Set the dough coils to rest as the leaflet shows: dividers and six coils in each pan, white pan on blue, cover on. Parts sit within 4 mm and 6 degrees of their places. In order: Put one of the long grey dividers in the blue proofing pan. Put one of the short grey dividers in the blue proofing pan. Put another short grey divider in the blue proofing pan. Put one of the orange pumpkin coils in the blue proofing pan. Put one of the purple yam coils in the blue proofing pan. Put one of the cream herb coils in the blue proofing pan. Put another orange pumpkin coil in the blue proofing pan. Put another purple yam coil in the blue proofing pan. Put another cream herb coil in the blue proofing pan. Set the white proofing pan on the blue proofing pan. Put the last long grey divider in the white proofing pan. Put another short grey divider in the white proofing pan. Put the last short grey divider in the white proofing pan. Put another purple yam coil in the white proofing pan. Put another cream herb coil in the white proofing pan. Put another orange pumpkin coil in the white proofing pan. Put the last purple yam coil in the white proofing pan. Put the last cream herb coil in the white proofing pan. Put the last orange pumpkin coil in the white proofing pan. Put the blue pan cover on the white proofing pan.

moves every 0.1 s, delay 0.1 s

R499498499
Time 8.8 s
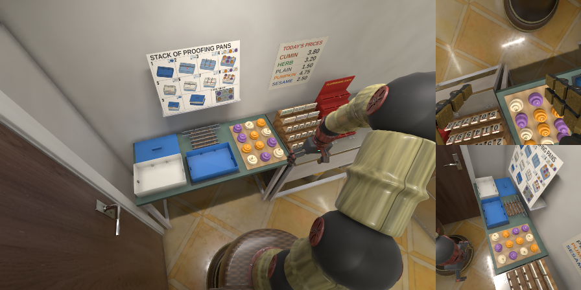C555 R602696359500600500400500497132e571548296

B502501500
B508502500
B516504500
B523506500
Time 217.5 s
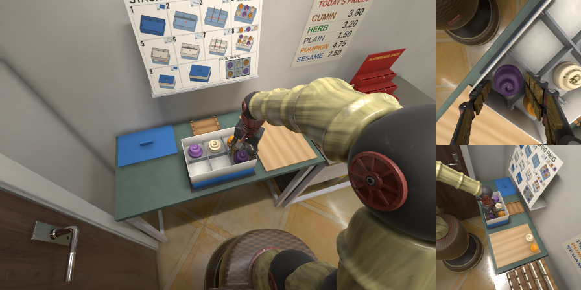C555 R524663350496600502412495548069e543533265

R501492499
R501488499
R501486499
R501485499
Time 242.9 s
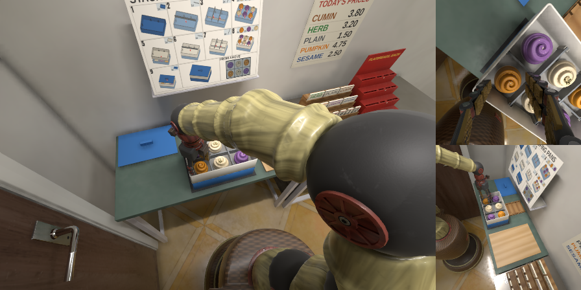C555 R481659337504600506547493588068e533533263

R501490500
hold
hold
hold
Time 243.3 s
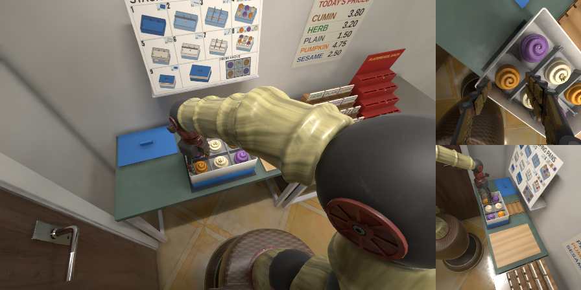C555 R481655337504600506547493588068e534533262

R498487500500499501500
R493478504500497501477
R479479514500493500500
R465489522498488499500
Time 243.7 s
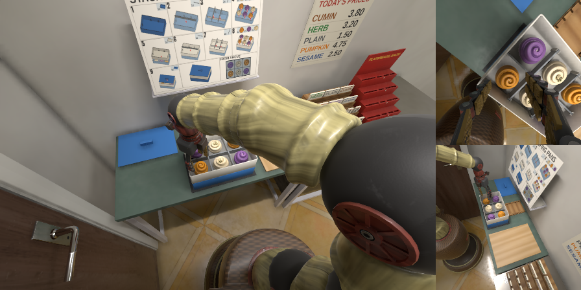C555 R479651338503600506546493589068e535532261

R455497529498486499500
R453503530498485500500
R454507529499485501500
R455511528499485501500
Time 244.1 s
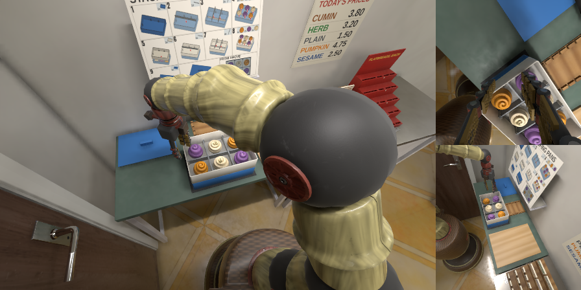C555 R462649349504600504528495596048e522536274

R456517527499485502500
R456522527499485502500
R457525527500486501500
R457525527500486501500
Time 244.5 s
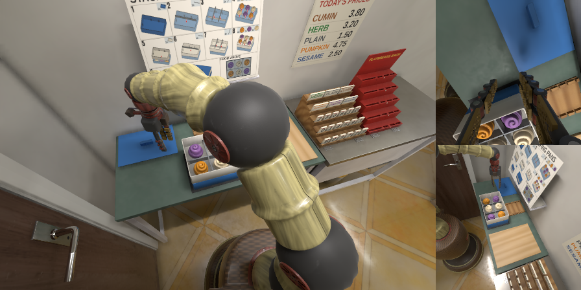C555 R443656361502600502506498600045e507546289

R458525526500486502500
R459525526499487502500
R461523525500487502500
R464521523500488502500
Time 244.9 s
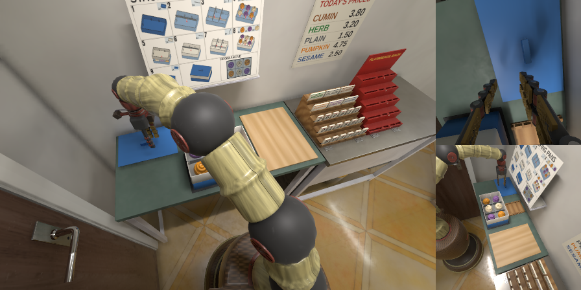C555 R424668373502600500486500599045e493562302

R473516517500491502500
R482510511500494501500
R492503504501497501500
R498499501
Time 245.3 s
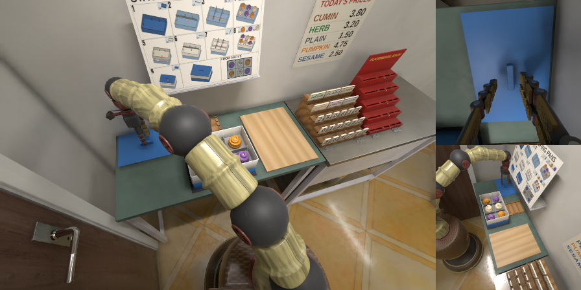C555 R412675380501600499472502596045e484576309

R501498499
hold
R501500499
R502507499
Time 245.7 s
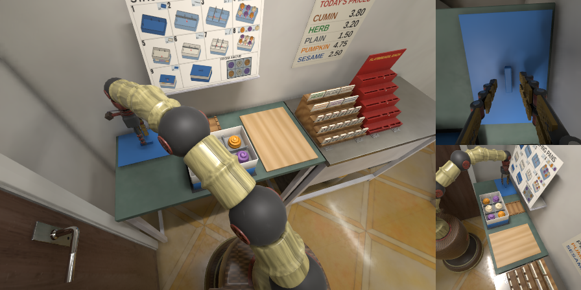C555 R411676381500600500471500596045e483576310

R503515499501500501487
R503519500
R502515499
R501508499
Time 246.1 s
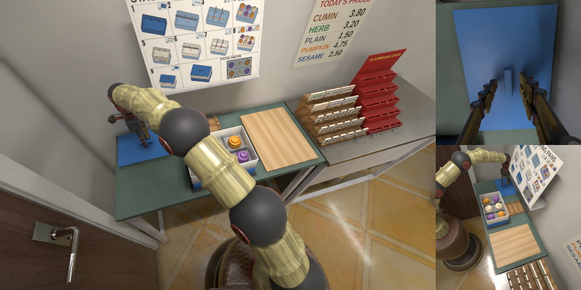C555 R412682381500600500471500596045e483578310

hold
hold
R501498499500500500464
hold
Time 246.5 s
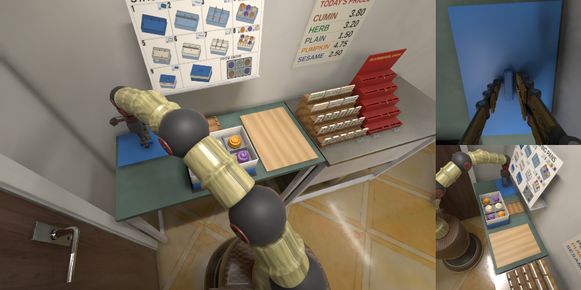C555 R412684381500600500471500596032e482578310

hold
hold
hold
hold
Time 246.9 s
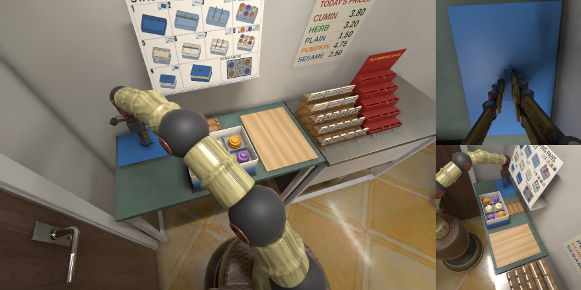C555 R412684381500600500471500596016e482579310

hold
hold
hold
hold
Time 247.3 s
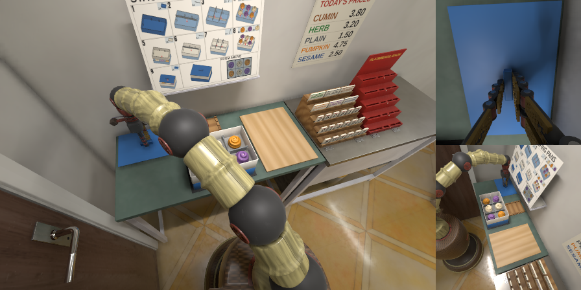C555 R412684381500600500471500596015e483579310

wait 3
R501497499
hold
hold
R502489498
R503480496
R503467492
R504460489
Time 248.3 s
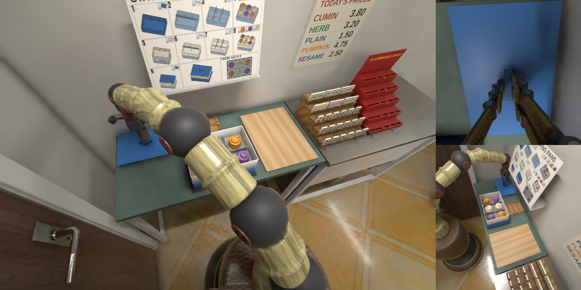C555 R413679380500600500471500596015e484576309

R504455488
R505455488
R505455488
R507455488
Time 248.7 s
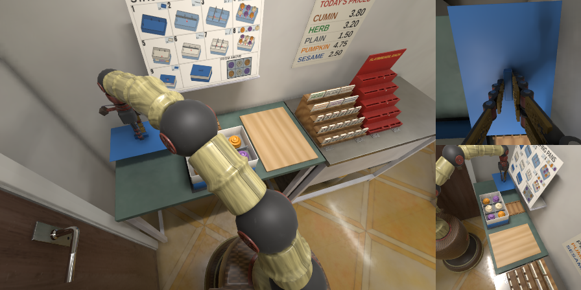C555 R414662376500600501471499596015e487567304

R514457488
R525462489
R539475491
R551486494
